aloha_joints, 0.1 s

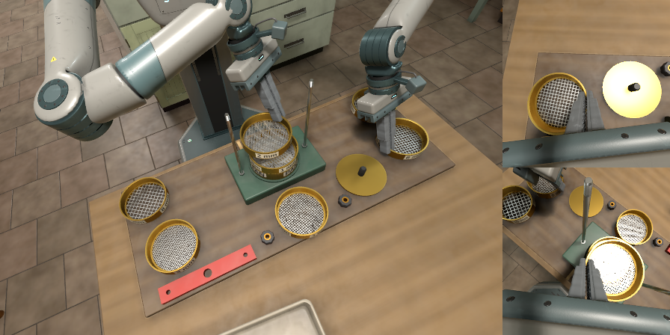R joints 76 11 -79 118 -120 94 65, 516 100 147, 31 23 -92, 60 -80 0, 4. L joints 83 55 -102 110 -125 70 81, 648 349 43, 39 12 -91, 28 -96 0, 4. Torso joints 678. Base. Camera 944 -65 644, -53 9 -84, 33 94 -10
[1.453, 0.960, -1.780, 1.927, -2.183, 1.217, 1.417, 0.03, 1.325, 0.189, -1.385, 2.063, -2.094, 1.641, 1.132, 0.03, 0.678, 0.000, 0.000, 0.000]

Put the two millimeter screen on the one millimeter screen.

[1.453, 0.959, -1.780, 1.928, -2.185, 1.218, 1.417, 0.00, 1.323, 0.178, -1.390, 1.999, -2.108, 1.608, 1.077, 0.00, 0.678, 0.000, 0.000, 0.000]
